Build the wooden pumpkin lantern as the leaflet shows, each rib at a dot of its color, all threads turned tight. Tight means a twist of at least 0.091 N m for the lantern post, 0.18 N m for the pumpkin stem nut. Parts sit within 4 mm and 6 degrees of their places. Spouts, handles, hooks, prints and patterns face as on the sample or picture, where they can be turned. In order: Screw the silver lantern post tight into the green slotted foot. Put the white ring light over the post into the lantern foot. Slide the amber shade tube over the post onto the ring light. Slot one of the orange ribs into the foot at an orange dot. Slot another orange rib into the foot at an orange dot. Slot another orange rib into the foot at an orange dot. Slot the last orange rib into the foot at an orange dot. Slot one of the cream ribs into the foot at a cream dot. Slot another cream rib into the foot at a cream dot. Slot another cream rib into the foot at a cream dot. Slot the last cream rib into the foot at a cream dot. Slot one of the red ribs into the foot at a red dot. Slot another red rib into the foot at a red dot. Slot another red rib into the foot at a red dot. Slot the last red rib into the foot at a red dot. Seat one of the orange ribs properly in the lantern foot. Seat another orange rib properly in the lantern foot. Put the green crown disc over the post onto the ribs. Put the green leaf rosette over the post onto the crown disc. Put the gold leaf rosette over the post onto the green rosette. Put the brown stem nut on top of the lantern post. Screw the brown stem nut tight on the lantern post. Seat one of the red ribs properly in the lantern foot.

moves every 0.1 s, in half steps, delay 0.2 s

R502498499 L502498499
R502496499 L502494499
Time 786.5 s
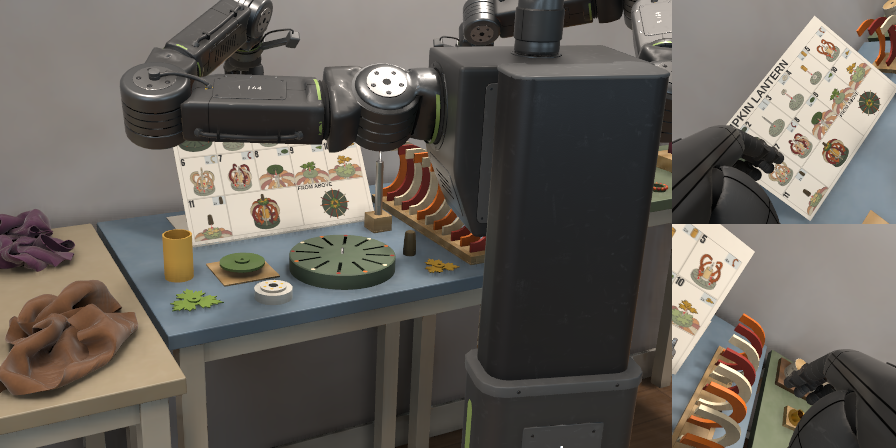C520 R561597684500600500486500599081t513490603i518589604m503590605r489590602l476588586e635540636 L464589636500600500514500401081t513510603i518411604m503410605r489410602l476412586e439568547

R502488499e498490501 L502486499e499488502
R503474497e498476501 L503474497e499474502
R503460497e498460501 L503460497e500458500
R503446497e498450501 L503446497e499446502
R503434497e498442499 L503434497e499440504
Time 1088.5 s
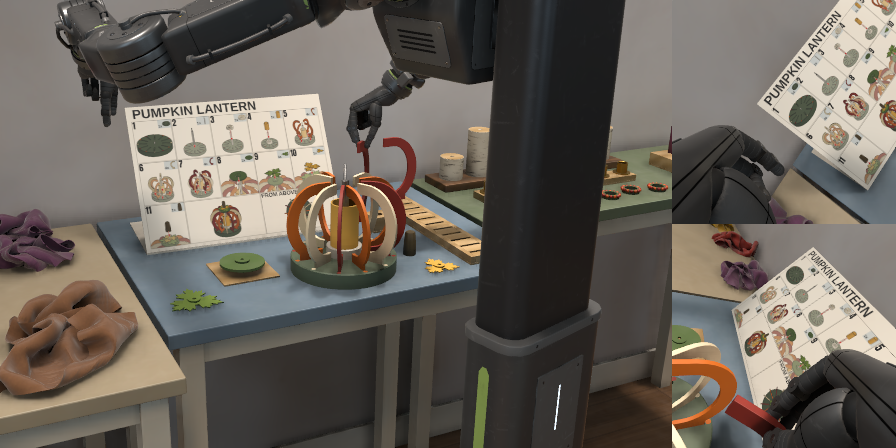C520 R514615672493598481405500532002t512532605i520545606m506547605r491535547l482535543e612552686 L402591629500600500509500400045t513500604i513421605m506463562r492466555l482468550e437551540

R475524466496482499500
R489536480
R498534493
hold
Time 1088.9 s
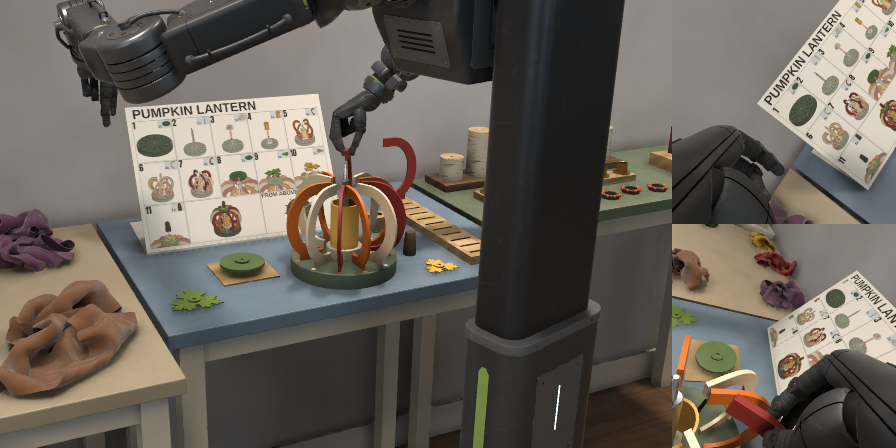C520 R507617664497598478401501517001t512532604i520545606m505547605r492536547l482535543e603555688 L402591629500600500509500400045t513500604i513421605m506463562r492466555l482468550e437551539

hold
hold
hold
hold
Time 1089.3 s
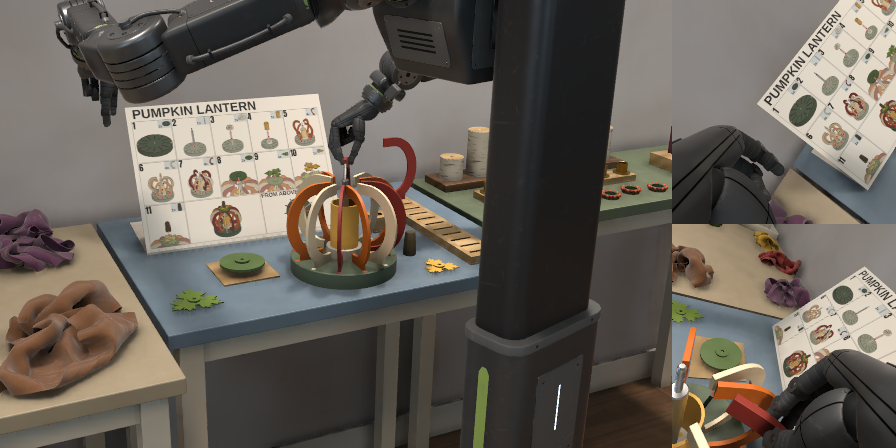C520 R507620663498597478401501516001t512532604i520545606m505547605r492536547l482535543e601557687 L402591629500600500509500400045t513500604i513421605m506463562r492466555l482468550e437551539

hold
hold
R504498499
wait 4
R500502500
R496506501
R496508501
R498510501
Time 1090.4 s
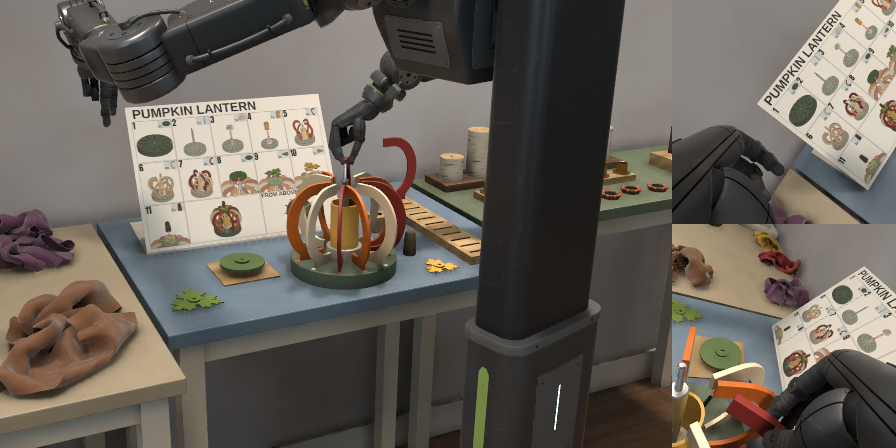C520 R507620664498597478401501516001t512532604i520545606m505547605r492536547l482535543e601557687 L402591629500600500509500400045t513500604i513421605m506463562r492466555l482468550e437551539

R499508502
R499508502
R501508504
R503508505
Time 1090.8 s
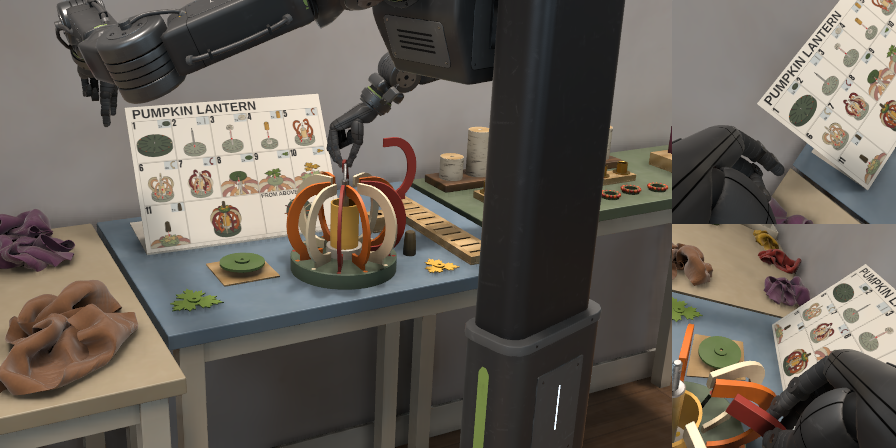C520 R506622664498597478401501516001t512532604i520545606m505547605r492536547l482535543e600558687 L402591629500600500509500400045t513500604i513421605m506463562r492466555l482468550e437551539

R504508499
R506508493
R507508490
R506508487
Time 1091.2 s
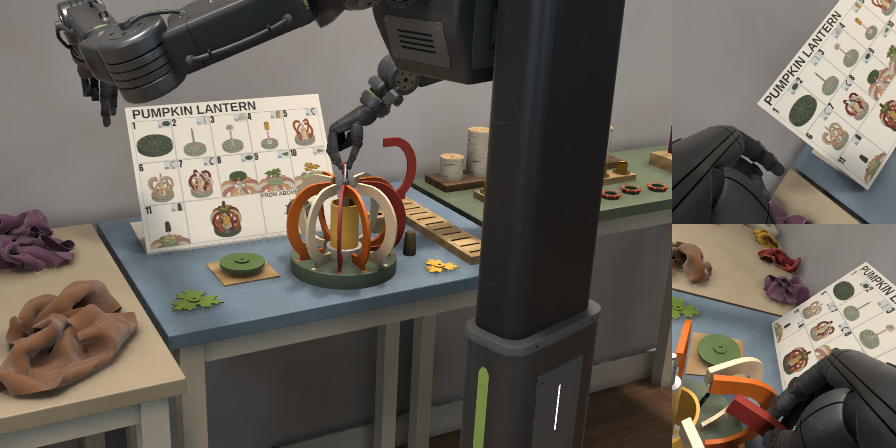C520 R506623665498597478401501516001t512532604i520545606m505547605r492536547l482535543e600558686 L402591629500600500509500400045t513500604i513421605m506463562r492466555l482468550e437551539

R506508487
R506508487
R506508487t502512496
R506508485
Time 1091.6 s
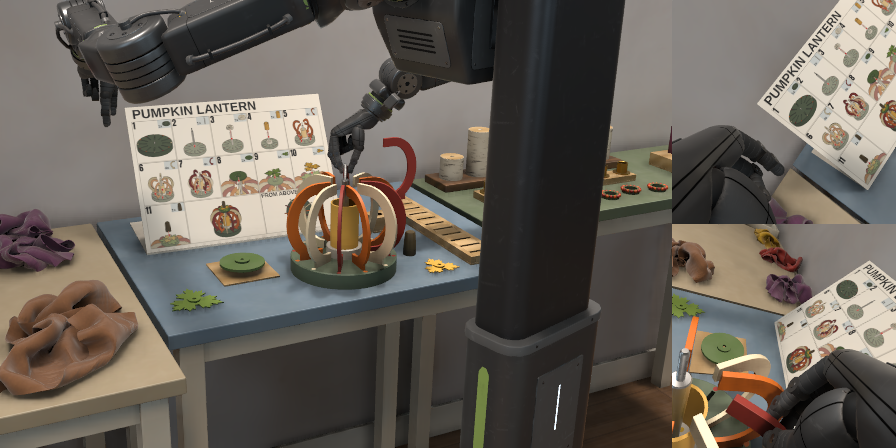C520 R506625663498597478401501516001t512532604i520545606m505546605r492536547l482535543e601559686 L402591629500600500509500400045t513500604i513421605m506463562r492466555l482468550e437551539

R506506487
hold
hold
hold
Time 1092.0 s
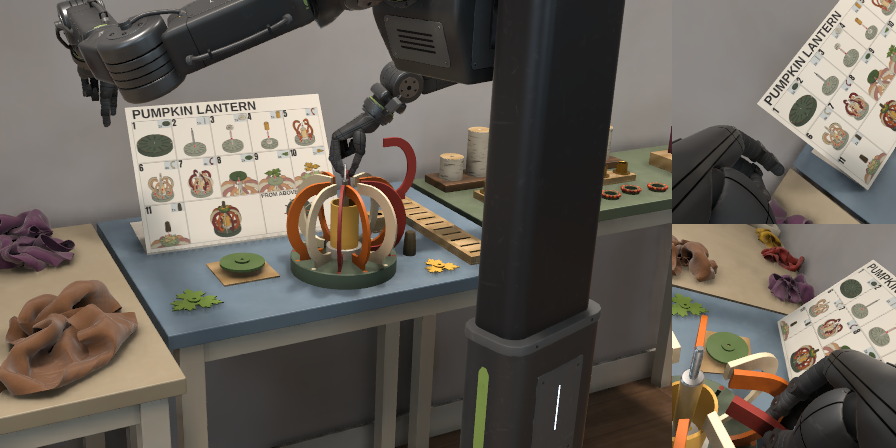C520 R507626661498597478401501516002t512532605i520545606m505546605r492536547l482535543e601561685 L402591629500600500509500400045t513500604i513421605m506463562r492466555l482468550e437551539

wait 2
Rt502512496m500495498
Rt501506498i499497499m500498499
Rt500499500i500501500m499500500
Rm500501500
Rt500499500i500502500m500502500
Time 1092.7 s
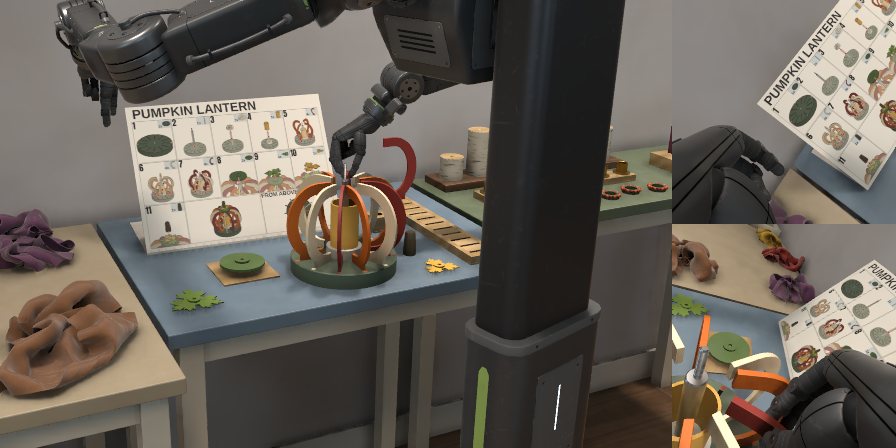C520 R507626661498597478401501516002t512531605i520546606m505546605r492536547l482535543e601561685 L402591629500600500509500400045t513500604i513421605m506463562r492466555l482468550e437551539

Rt500498500i500502500m500503500
Rt500497500i500503500m500504500
R502500499t500495500i500507500m500505500r500499503l500500502
Rl500498504
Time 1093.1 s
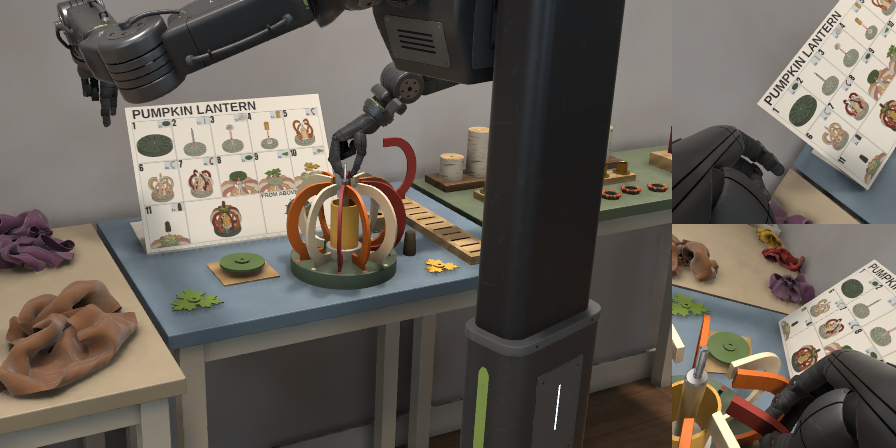C520 R507626661498597478401501516007t512529605i520548606m505549605r492536547l482535543e601561685 L402591629500600500509500400045t513500604i513421605m506463562r492466555l482468550e437551539

Ri500504499r500498504l501497504
Rr500499504l500498504
Rr500499504l500500502
Rr500500504l500500502
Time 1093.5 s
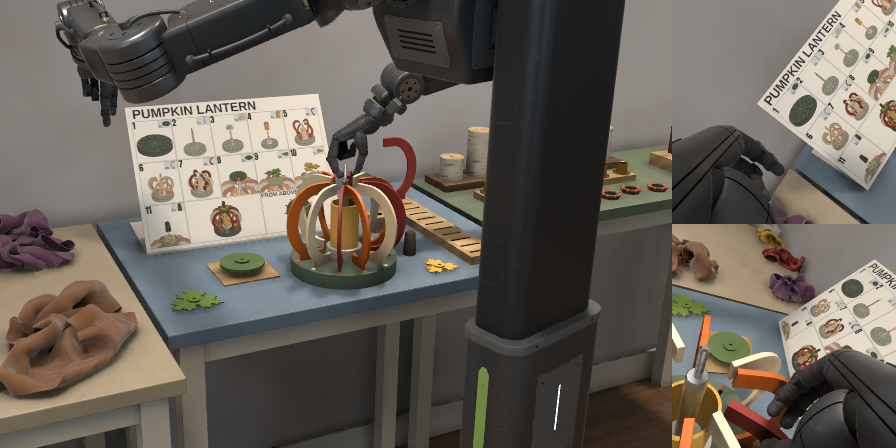C520 R507627661498597478401501516016t512525605i520554605m505553605r492534551l482533547e601561685 L402591629500600500509500400045t513500604i513421605m506463562r492466555l482468550e437551539

Rr500500502
Rr500500501
Rl501500501
hold
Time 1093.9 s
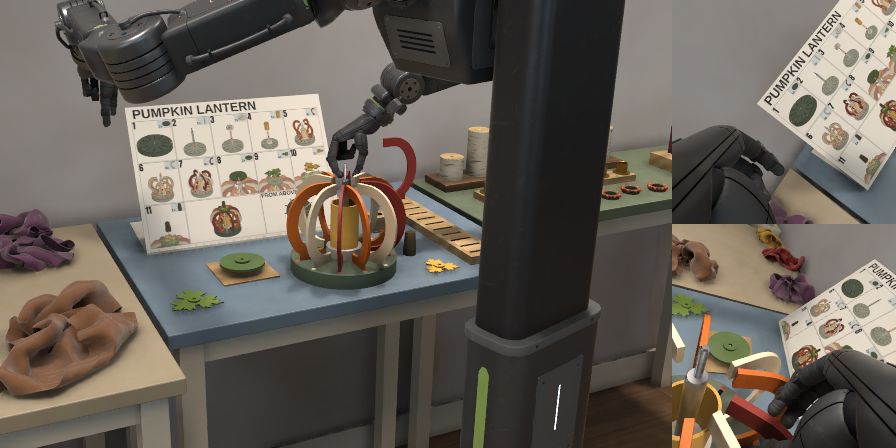C520 R507627661498597478401501516016t512525605i520554605m505553605r492534555l482533549e601561685 L402591629500600500509500400045t513500604i513421605m506463562r492466555l482468550e437551539

R504484501l500500501e498488508
R504462501m500501500e502476513
R510450515502506501500t501499500i500501500m500502500
R519454537504514499500
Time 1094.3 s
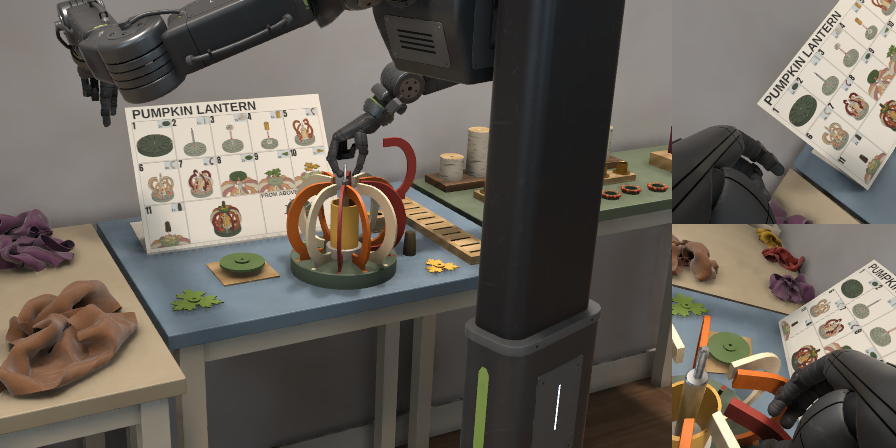C520 R507626661498597478401501516017t512525605i520554605m505553605r492534555l482533550e601561685 L402591629500600500509500400045t513500604i513421605m506463562r492466555l482468550e437551539

R531468565505526497500
R543482589507536496500
R552492607510542495500
R556496616510546495500
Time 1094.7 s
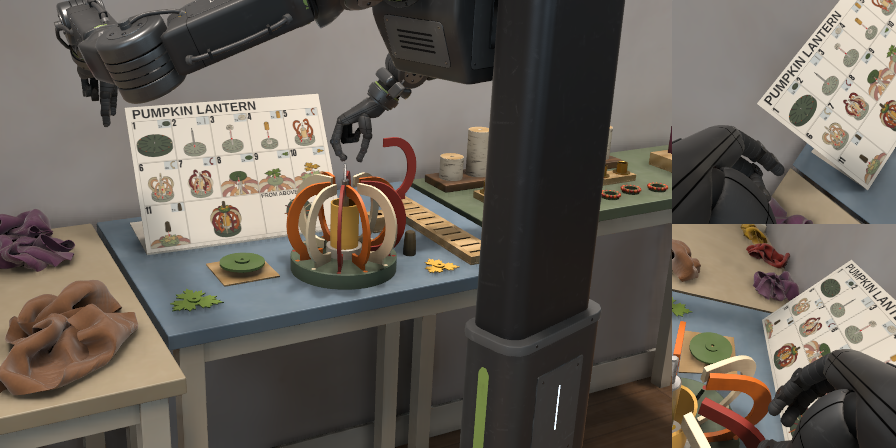C520 R510619667496598480403501524019t513524605i520555605m505555605r492534555l482533550e604556687 L402591629500600500509500400045t513500604i513421605m506463562r492466555l482468550e437551539

R557496621512548495500
R559498621512550495500
R559498621512550495500
R557498621512550495500e523482498
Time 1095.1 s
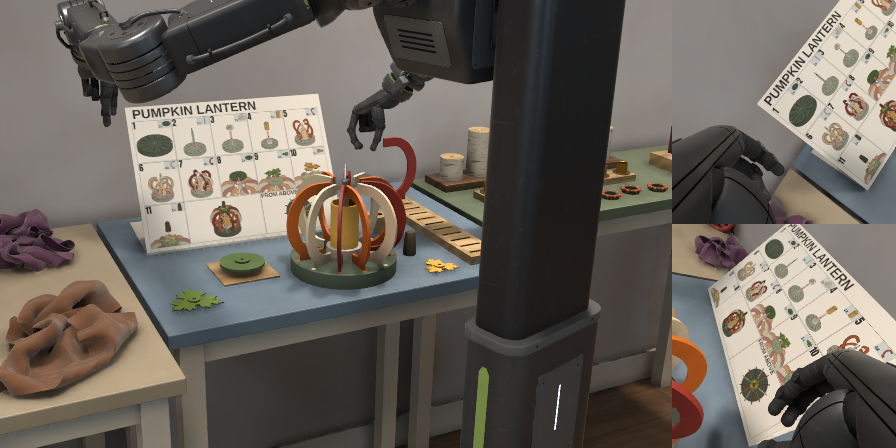C520 R518618685495599486412502547019t513524605i520555605m505555605r492534555l482533550e612553686 L403591629500600500509500400045t513500604i513421605m506463562r492466555l482468550e437551539

R557498621512548495500
R557498621512548493500
R557498621512548493500
R557498621512548495500
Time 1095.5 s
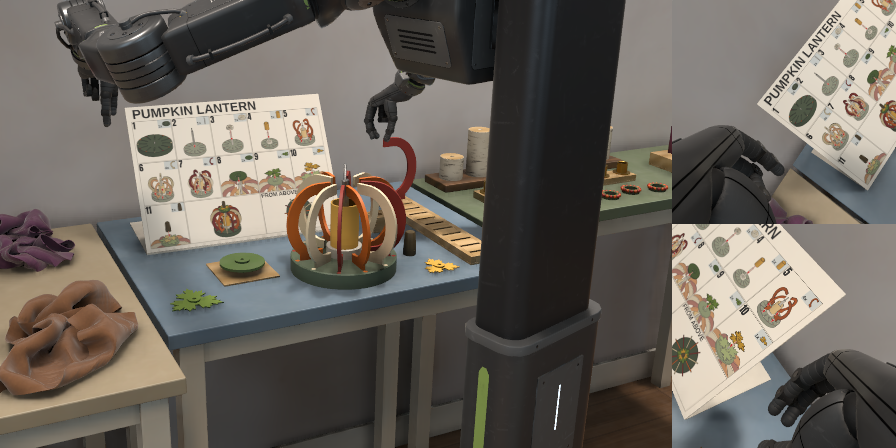C520 R526618705495600493427501569019t513524605i520555605m505555605r492534555l482533550e617550685 L403591629500600500509500400045t513500604i513421605m506463562r492466555l482468550e437551539

R553498613510546495500
R549498604510542495500
R537508580507534496500
R524522553507522498500
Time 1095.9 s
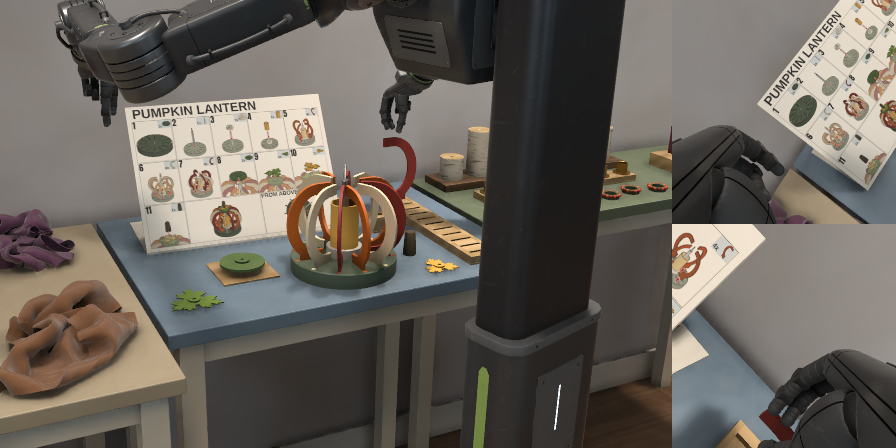C520 R535618724497600499447499585019t513524605i520555605m505555605r492534555l482533550e618549685 L403591629500600500509500400045t513500604i513421605m506463562r492466555l482468550e437551539

R513526527504512499500
hold
hold
hold
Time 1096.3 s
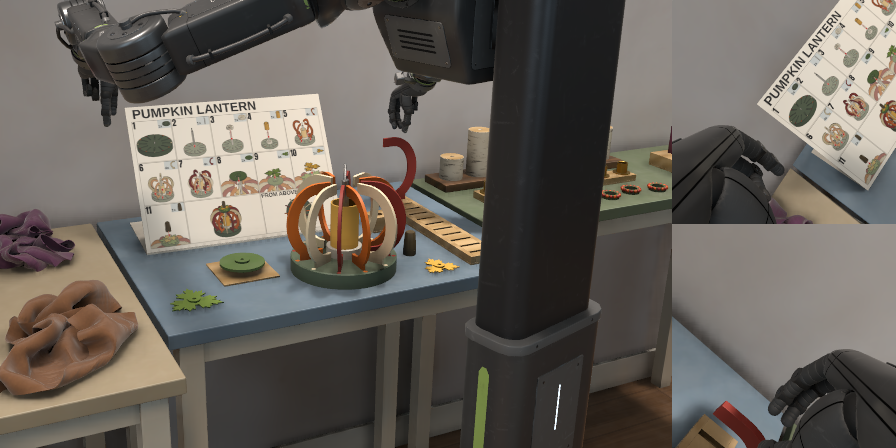C520 R539621733499600503458497591019t513524605i520555605m505555605r492534555l482533550e616550685 L402591629500600500509500400045t513500604i513421605m506463562r492466555l482468550e437551539

hold
hold
hold
R501500498
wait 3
R501508498496500499500
R498518499495498496500
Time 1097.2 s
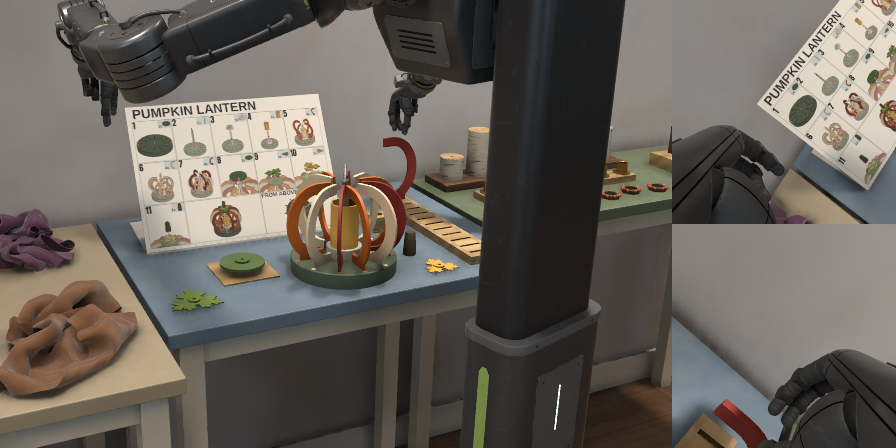C520 R539622733499600503458497591019t513524605i520555605m505555605r492534555l482533550e616551685 L403591629500600500509500400045t513500604i513421605m506463562r492466555l482468550e437551539

R498528499e480508505
R500532500
R500530500498500499500
R502526499
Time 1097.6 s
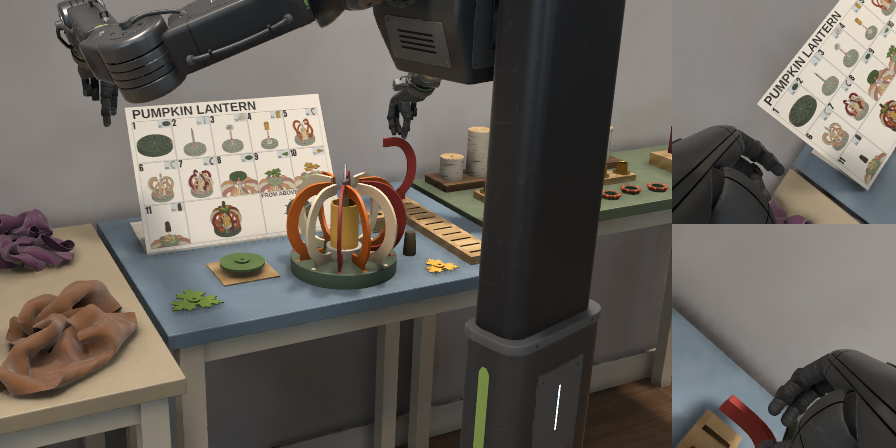C520 R538624733500600501458499591019t513524605i520555605m505555605r492534555l482533550e614552685 L403591629500600500509500400045t513500604i513421605m506463562r492466555l482468550e437551539

hold
hold
hold
Rt500504500i500498500m500498500
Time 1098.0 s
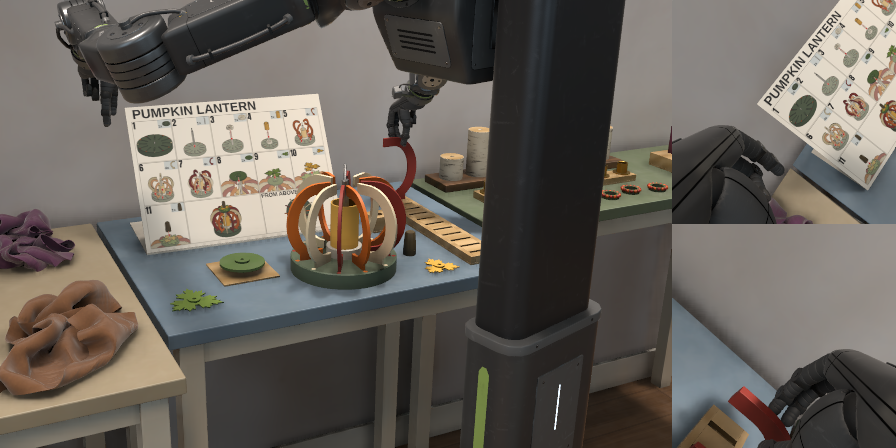C520 R538629733500600500458500591019t513524605i520555605m505555605r492534555l482533550e613553685 L403591629500600500509500400045t513500604i513421605m506463562r492466555l482468550e437551539

Rt500506500i500496500m500495500
hold
Rt500506500i500496500m500495500
Rt500505500i500496500m500495500
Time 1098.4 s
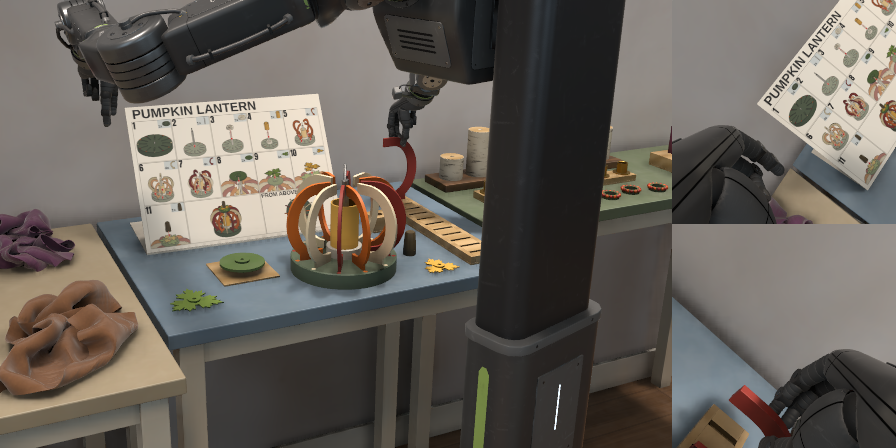C520 R538629733500600500458500591012t513528605i520552605m505552605r492534555l482533550e613554685 L402591629500600500509500400045t513500604i513421605m506463562r492466555l482468550e437551539

Rt500505500i500496500m500495500
Rt500506500i500496500m500495500
Rt500501499i500495500m500500499
Rt500506498i499499500m500498499
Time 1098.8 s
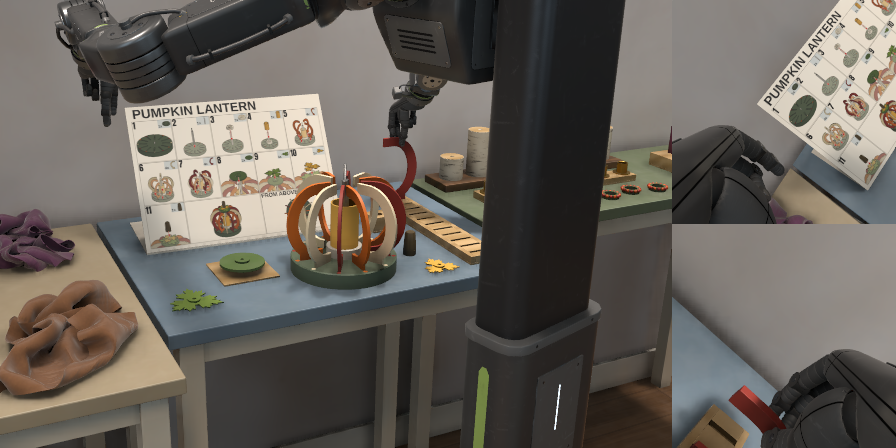C520 R538629733500600500458500591004t513532605i520548605m505548606r492534555l482533550e613554685 L403591629500600500509500400045t513500604i513421605m506463562r492466555l482468550e437551539

Rt501511496i499497499m500496498r500500498l501500498
Rt501515494i498496497m500493497
Rt501514495r500500497
Ri499494497l501500498
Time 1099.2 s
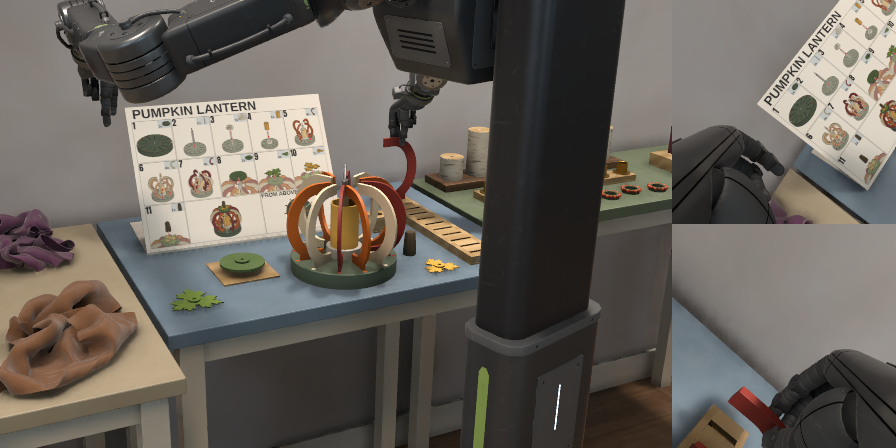C520 R538629733500600500458500591002t513533605i520548606m505548606r492534554l482533549e613554685 L402591629500600500509500400045t513500604i513421605m506463562r492466555l482468550e437551539

R501486498m499493497r500500498
R501472498i499494498r500500498l500500498
R501462498
R502460499r500500498l500500498
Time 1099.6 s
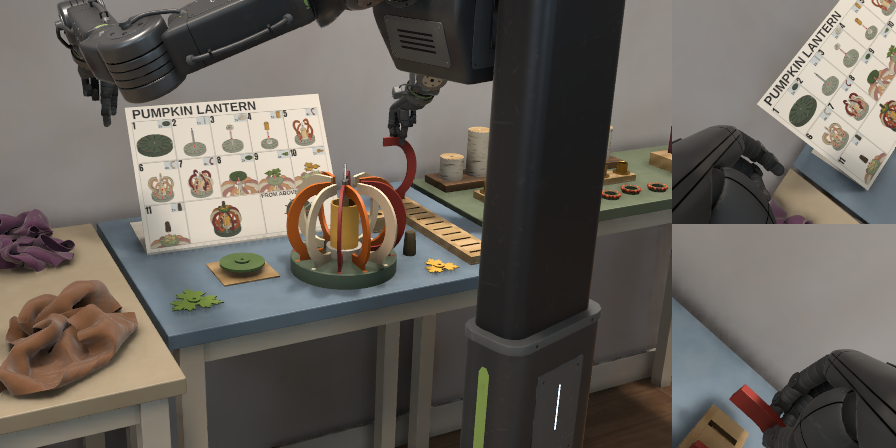C520 R538628733500600500458500591002t513533605i520548605m505547605r492533552l483533547e613553685 L403591629500600500509500400045t513500604i513421605m506463562r492466555l482468550e437551539

R502470499
Rr500500498l500501498
hold
hold
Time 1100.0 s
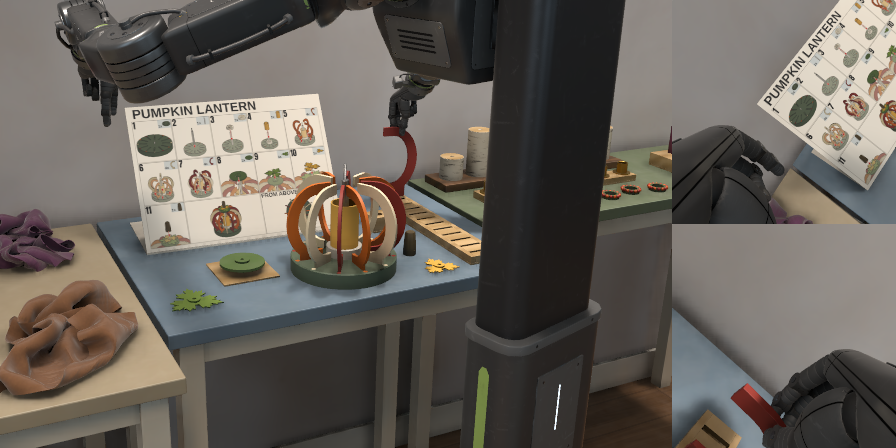C520 R538623733500600500458500591002t513533605i520548605m505547605r492533550l482533545e614551686 L403591629500600500509500400045t513500604i513421605m506463562r492466555l482468550e437551539

Rr500501499l500501499
hold
R497496495
R481486488
R456472479r499501499l500501499
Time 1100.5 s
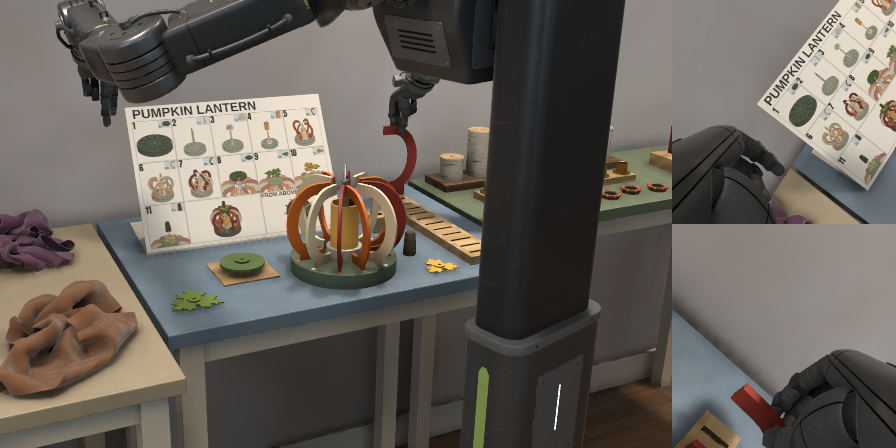C520 R538623733500600500458500591002t513533605i520548605m505547605r492534548l482534543e615551686 L402591629500600500509500400045t513500604i513421605m506463562r492466555l482468550e437551539

R433452464500492500500
R420434452500482500500
R424422445500470500500
R438416442499460502500e487470517
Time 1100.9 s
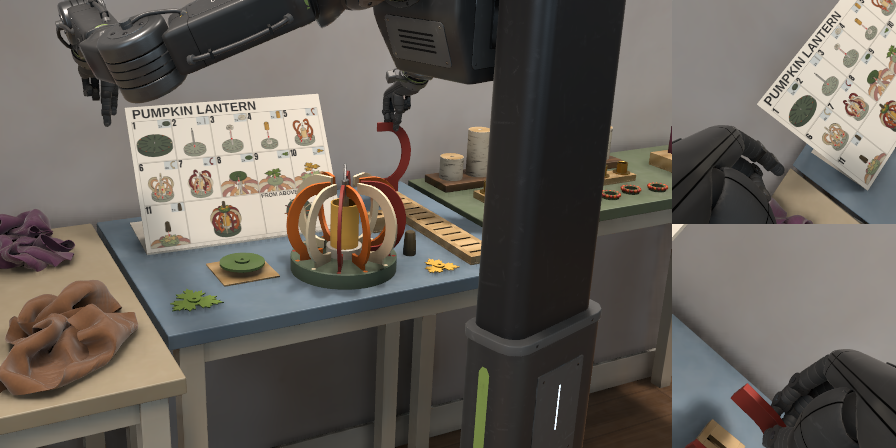C520 R533619731500600500457500590002t513533605i520548605m505547605r491535547l482535543e612551687 L403591629500600500509500400045t513500604i513421605m506463562r492466555l482468550e437551539

R448414441499452502500
R456414444499450502500
R458414444498448501500
R458416444498448499500
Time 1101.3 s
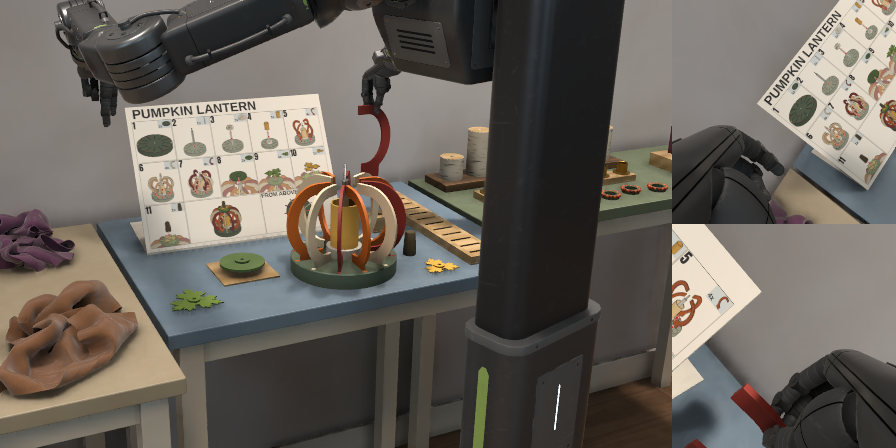C520 R522607722500600500441500581002t513533605i520548605m505547605r491535547l482535543e610548689 L402591629500600500509500400045t513500604i513421605m506463562r492466555l482468550e437551539

R458420444498446499500
R458424442499446502500
R458434442499446502500
R458442442499448502500
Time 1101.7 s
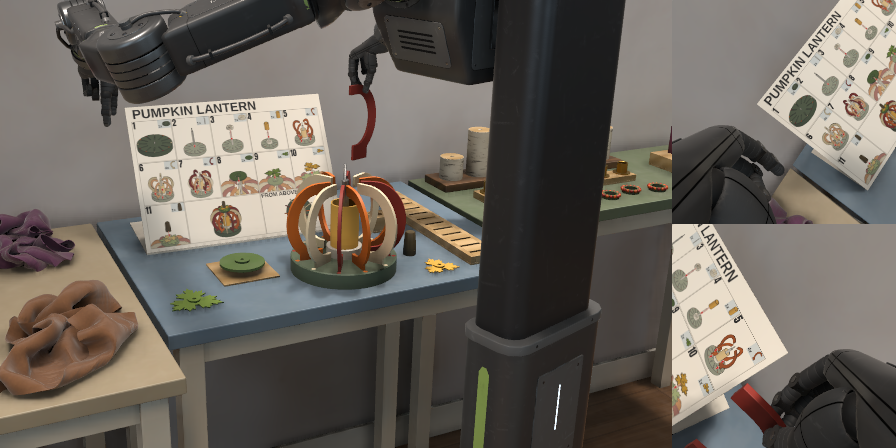C520 R515594714500600500421500561002t513534605i520548605m505547605r491535547l482535543e609543691 L403591629500600500509500400045t513500604i513421605m506463562r492466555l482468550e437551539

R458454444498448501500
R456464444498448501500
R456470444498448501500
R456472444498448499500
